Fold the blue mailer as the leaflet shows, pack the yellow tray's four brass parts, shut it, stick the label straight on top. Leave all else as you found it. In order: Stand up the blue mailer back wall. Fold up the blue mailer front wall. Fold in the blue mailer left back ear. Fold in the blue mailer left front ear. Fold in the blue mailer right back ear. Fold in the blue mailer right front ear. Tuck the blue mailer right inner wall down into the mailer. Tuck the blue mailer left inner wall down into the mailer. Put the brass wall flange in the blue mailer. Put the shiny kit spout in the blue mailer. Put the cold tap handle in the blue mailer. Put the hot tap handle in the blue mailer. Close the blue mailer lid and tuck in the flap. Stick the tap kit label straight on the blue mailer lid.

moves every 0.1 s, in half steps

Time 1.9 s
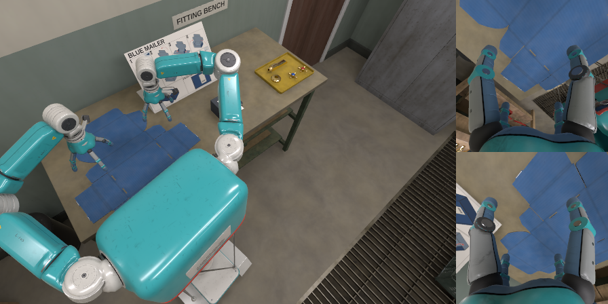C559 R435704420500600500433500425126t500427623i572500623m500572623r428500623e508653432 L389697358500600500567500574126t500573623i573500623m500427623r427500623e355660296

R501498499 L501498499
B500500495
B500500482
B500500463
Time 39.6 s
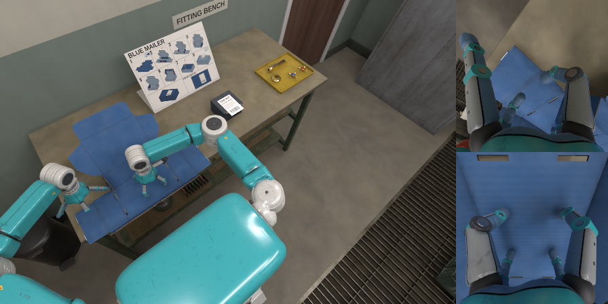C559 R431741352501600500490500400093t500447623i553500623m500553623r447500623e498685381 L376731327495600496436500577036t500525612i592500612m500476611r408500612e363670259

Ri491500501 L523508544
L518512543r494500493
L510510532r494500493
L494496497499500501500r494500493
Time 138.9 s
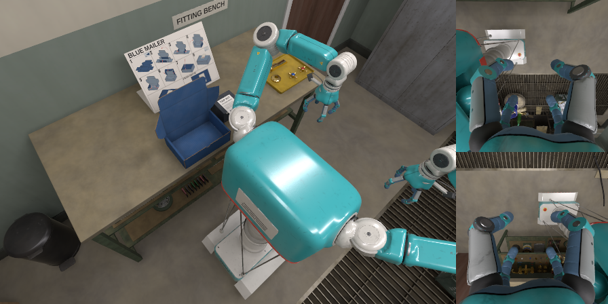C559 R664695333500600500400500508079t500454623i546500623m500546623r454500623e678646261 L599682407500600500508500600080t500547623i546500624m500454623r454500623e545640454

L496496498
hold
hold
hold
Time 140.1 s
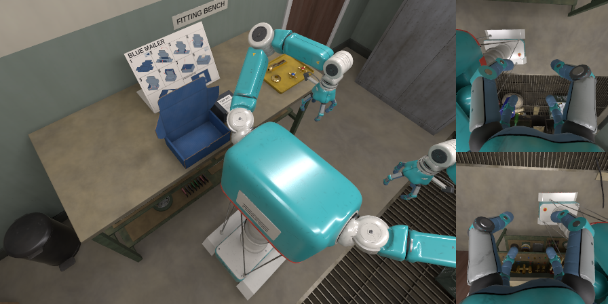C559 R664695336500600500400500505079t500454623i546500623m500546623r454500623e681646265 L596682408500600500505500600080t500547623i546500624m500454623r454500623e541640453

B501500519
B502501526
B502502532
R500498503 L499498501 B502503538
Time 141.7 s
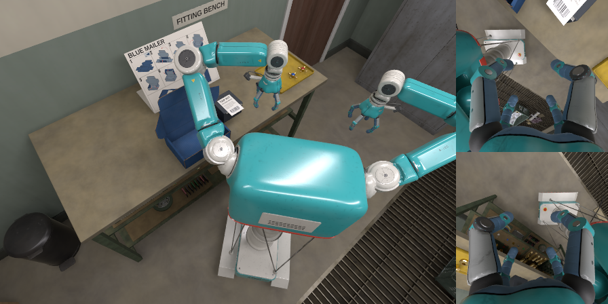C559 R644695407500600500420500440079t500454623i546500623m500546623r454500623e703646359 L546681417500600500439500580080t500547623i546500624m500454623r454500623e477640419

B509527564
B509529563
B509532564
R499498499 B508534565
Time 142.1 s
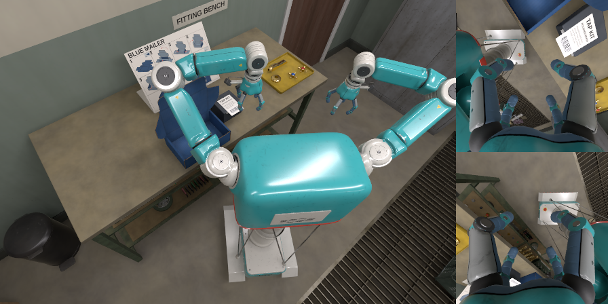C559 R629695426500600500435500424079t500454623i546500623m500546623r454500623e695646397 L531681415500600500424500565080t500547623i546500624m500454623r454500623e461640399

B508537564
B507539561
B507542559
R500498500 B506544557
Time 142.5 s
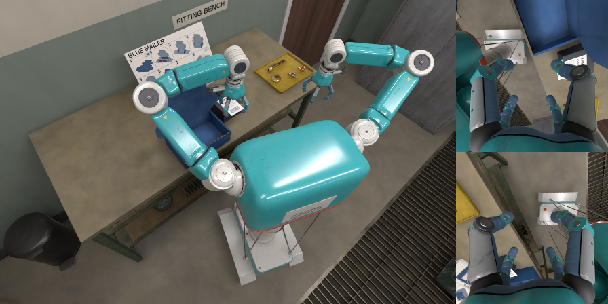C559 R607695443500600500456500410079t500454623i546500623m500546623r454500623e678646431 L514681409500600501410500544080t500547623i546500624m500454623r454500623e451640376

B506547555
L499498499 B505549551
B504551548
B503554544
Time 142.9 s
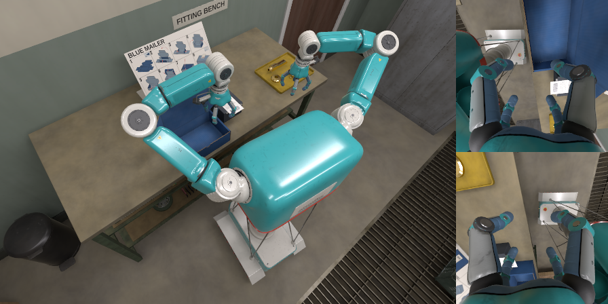C559 R581695455500600500479500402079t500454623i546500623m500546623r454500623e657646458 L500681400500600501402500521080t500547623i546500624m500454623r454500623e446640355

L500498500 B503556539
B503558535
B502560530
B501562525
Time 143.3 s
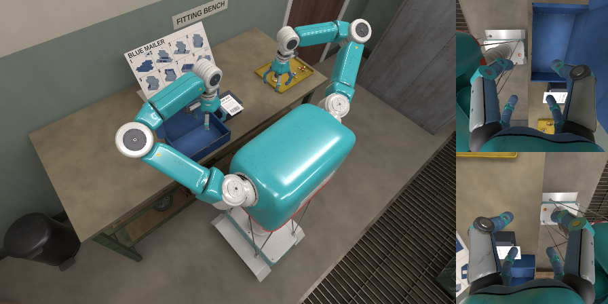C559 R565695460500600500493500400079t500454623i546500623m500546623r454500623e636646476 L492682393500600500400500507080t500547623i546500624m500454623r454500623e446640339

B500563518
R501498499 B500565512
B500566513
R504496496 B500566520
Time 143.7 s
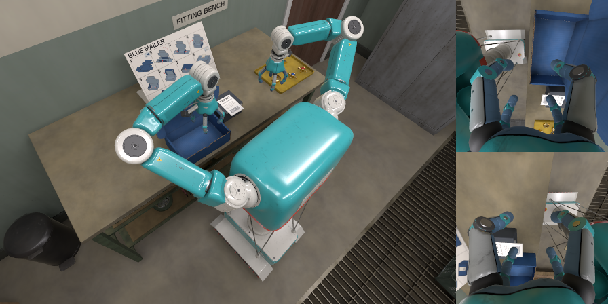C559 R560695460500600500498500400079t500454623i546500623m500546623r454500623e629646480 L490682390500600500400500502080t500547623i546500624m500454623r454500623e446640334

B502566525
B503566527
hold
hold
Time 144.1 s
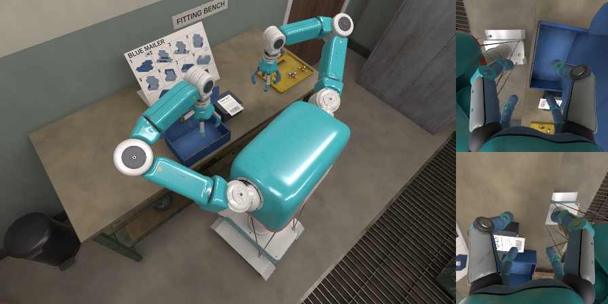C559 R553695460501600500504500400079t500454623i546500623m500546623r454500623e621646484 L487682386500600500400500496080t500547623i546500624m500454623r454500623e448640326

hold
hold
hold
hold
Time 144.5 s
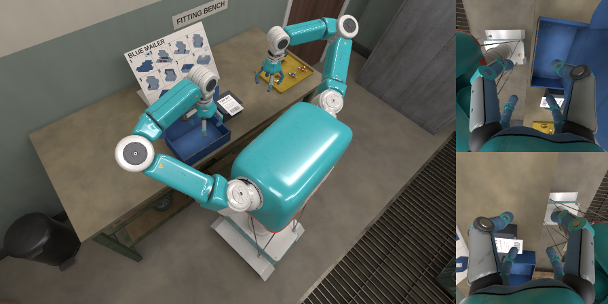C559 R555695459500600500502500400079t500454623i546500623m500546623r454500623e625646482 L489682387500600500400500498080t500547623i546500624m500454623r454500623e448640328

hold
hold
hold
R506496497
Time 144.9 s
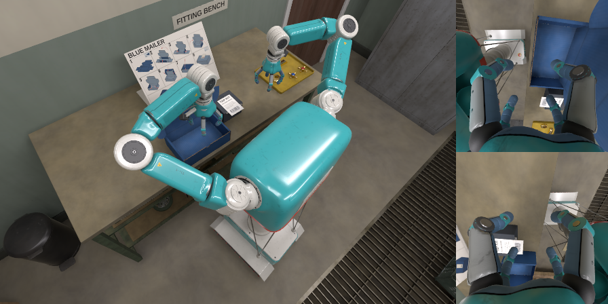C559 R557695460500600500500500400079t500454623i547500623m500546623r454500623e625646482 L489682388500600500400500499080t500547623i546500624m500454623r454500623e447640329

R504500504t500505500i495500500m500495500r505500500 L496498493 B500499509
R506508524500502500500 L476500476500502500500
R513516547500506500500i495500500m500495500 L454502455500504500500
R537524577500514500500t500504499i494500499m500494499r506500499 L446506452500514500500
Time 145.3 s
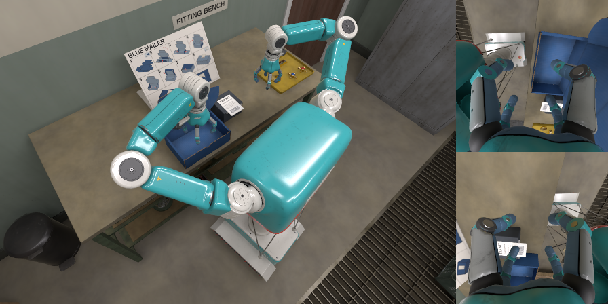C559 R556698466500600500501500400070t500458623i542500623m500542623r458500623e625648483 L482682379500600500400500499080t500547623i546500624m500454623r454500623e447642319

R558532593500518500500t500501500i499500500m500499500r501500500 L436508456499518501500t500495500i495500500m500505500r505500500
R559530589501518501500 L431512441499514501500
R548528589501514501500m500501500 L425520433499508501500t500495500
R538532592500512500500 L422526435500504500500t500496500i494500499m500506500r506500500
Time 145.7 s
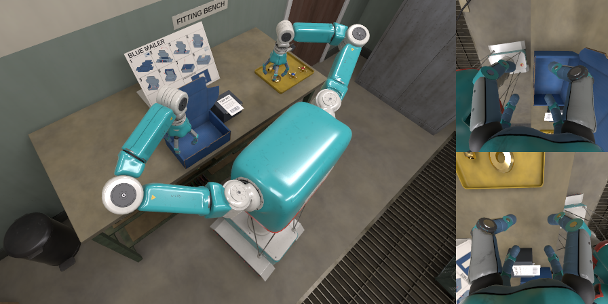C559 R568705487500600499488499401068t500459623i541500623m500541623r459500623e640654480 L466686368500600500400500509070t500542623i542500624m500458623r458500623e442648304

R538532595501514499500 L425530438t500499500i499500500m500501500r501500500
R542532594503514500500 L428534439499502501500
R544534590501514501500 L429536440i501500500m500499500r499500500
R538544584501512501500 L430536444
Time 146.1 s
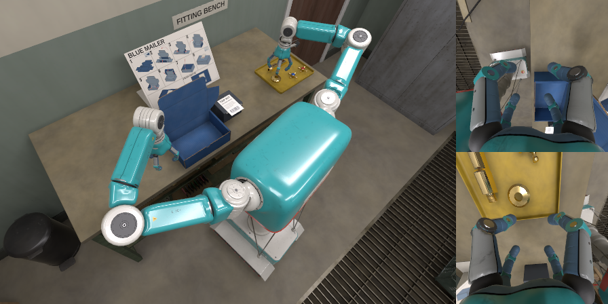C559 R576714507500600499477499403068t500459623i541500623m500541623r459500623e644657479 L450694355500600500401500511068t500541623i541500623m500460623r460500623e444655286

R531554572501508499500 L433534450500498500500
R522554551501504499500e494506505 L445526458
R514544530 L463518469
R506520513 L482508484
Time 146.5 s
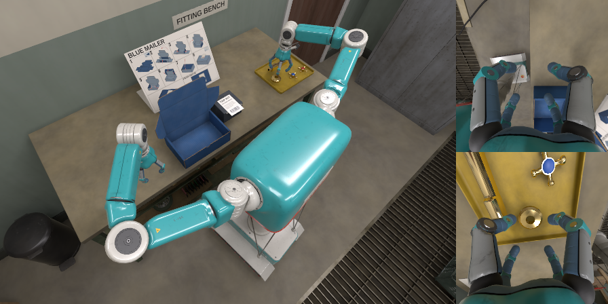C559 R581724517500600500475500403068t500459623i541500623m500541623r459500623e643659481 L439700347500600500400500510068t500541623i540500623m500460623r460500623e448657276

hold
hold
hold
hold
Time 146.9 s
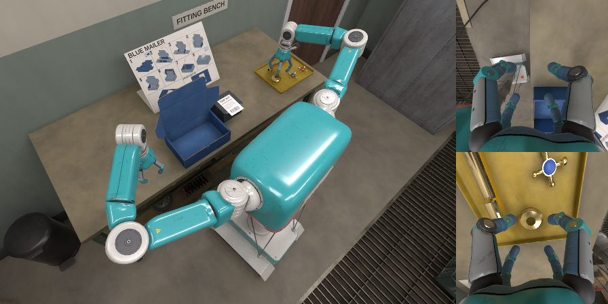C559 R581725517500600500475500403068t500459623i541500623m500541623r459500623e643659481 L439700347500600500400500510068t500541623i540500623m500460623r460500623e449657276

hold
L501496501
hold
L500498500
hold
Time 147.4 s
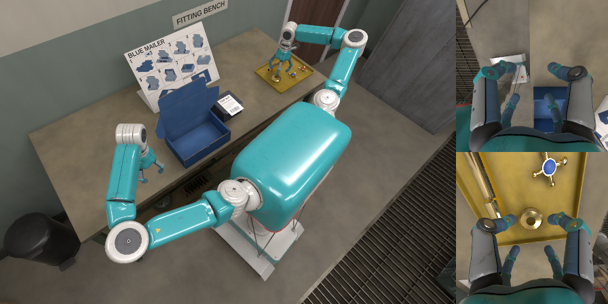C559 R581724517500600500475500403068t500459623i541500623m500541623r459500623e643659481 L439700347500600500400500510068t500541623i540500623m500460623r460500623e448657276

hold
R499516501t500497500i503500500m500503500r497500500
R496536501
R496544501
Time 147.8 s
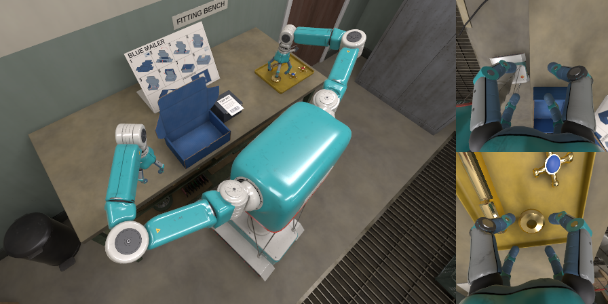C559 R580730518500600500475500403073t500457623i543500623m500543623r457500623e642660481 L439700347500600500400500510068t500541623i540500623m500460623r460500623e448657276

R497542500
R500538500
R500534500
R500532500
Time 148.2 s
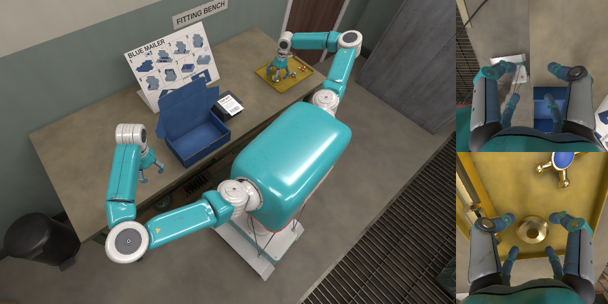C559 R580738518500600500475500403074t500456623i544500623m500543623r457500623e640662483 L439700347500600500400500510068t500541623i540500623m500460623r460500623e448657276

R500530500
R501516499
R501506499
Rt500508500i492500501m500492500r508500500
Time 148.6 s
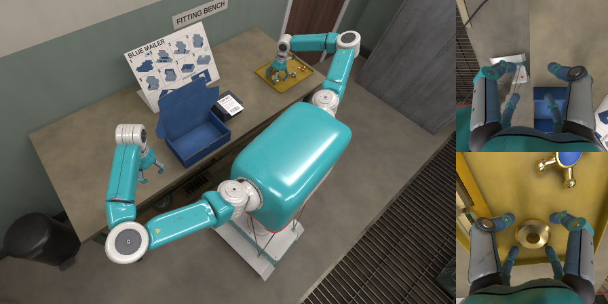C559 R579741518500600500475500403074t500456623i544500622m500543623r457500623e639664484 L439700347500600500400500510068t500541623i540500623m500460623r460500623e448657276

Rt500512500i488500501m500488500r512500500
Rt500512500m500488500r512500500
Rt500512500i488500500m500488500r512500500
Rt500507500i488500500m500498500r512500500
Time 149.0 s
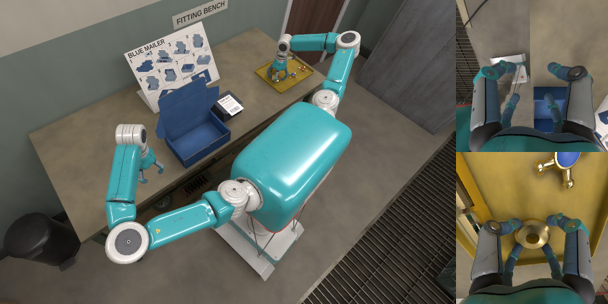C559 R580741518501600500475500403052t500468624i536500623m500534624r468500624e639664484 L439700347500600500400500510068t500541623i540500623m500460623r460500623e448657276

Rt500499500i488500500m500501500r499500500
Rt500504499i499500500m500497499r503500499
Rt500511496i490500497m500486496r513500495
Rt500518493i481500493m500477492r523500491
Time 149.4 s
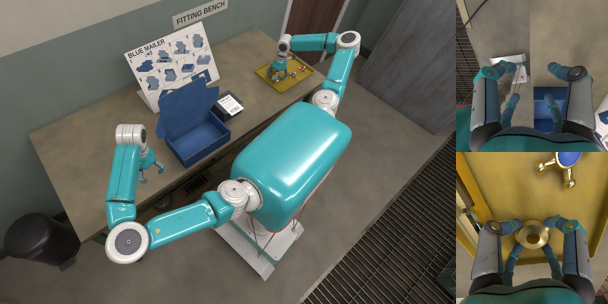C559 R579741518501600500475500403051t500469623i534500623m500534623r469500623e639663484 L439700347500600500400500510068t500541623i540500623m500460623r460500623e448657276

R501506499t500521491i474500490m500472489r528500488
R501498499t500520492i475500491r527500489
R501486499m500473490
R501468499
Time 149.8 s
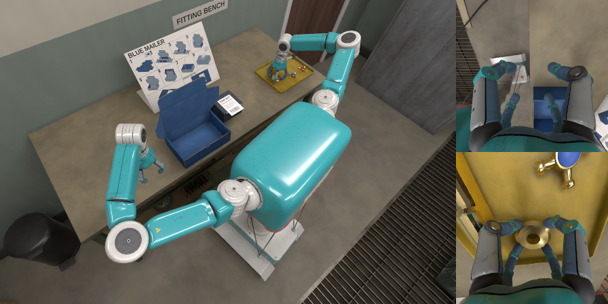C559 R580740518500600500475500403050t500470623i533500622m500533623r469500623e640663483 L439700347500600500400500510068t500541623i540500623m500460623r460500623e448657276

R501446499
R501426499
R501410499
R501410499
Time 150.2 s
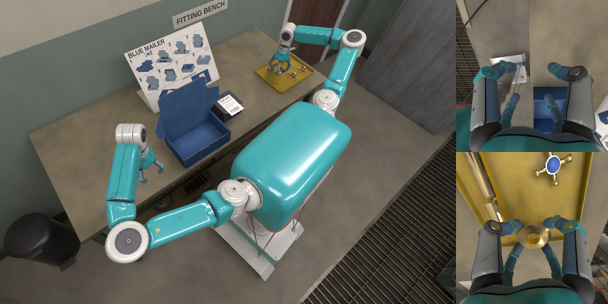C559 R580724518500600500475500403050t500470623i533500622m500533623r469500623e642660481 L439700347500600500400500510068t500541623i540500623m500460623r460500623e448657276

R500426497
R500452497
R501478499
hold
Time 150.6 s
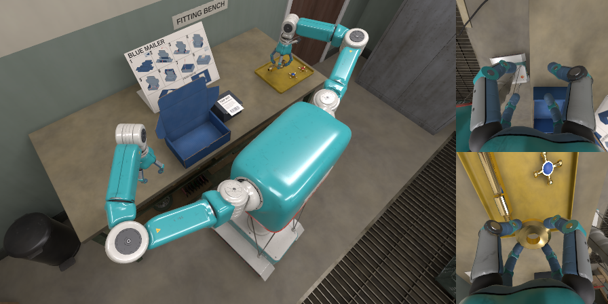C559 R580716518500600500475500403050t500470623i533500622m500533623r469500623e643659480 L439700347500600500400500510068t500541623i540500623m500460623r460500623e448657276

hold
R487496477500498500500
R470496452e494490500
R454494428500496500500
